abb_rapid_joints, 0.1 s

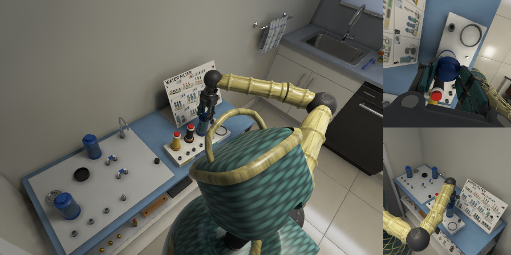R joints 114 62 69 113 101 87 124, 667 -332 185, 0 0 -100, -97 -25 0, 50. Torso joints 552. Camera -1 203 986, 56 -39 -73, -46 -88 11
MoveAbsJ [114.4,62.5,69.1,113.3,100.5,86.6,123.9], vmax, fine, tool0;
g_MoveTo 49.9;
Set_torso [551.7];

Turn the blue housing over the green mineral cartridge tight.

MoveAbsJ [114.4,62.5,69.2,113.4,100.6,86.6,120.2], vmax, fine, tool0;
g_MoveTo 50.5;
